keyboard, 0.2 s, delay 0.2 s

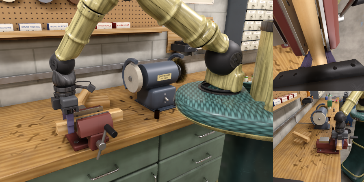R -231 362 670, 0 100 -1, 53 0 -85, 38. Camera 1366, 0 33 95, 100 0 0

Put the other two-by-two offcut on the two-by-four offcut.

> r27 x37
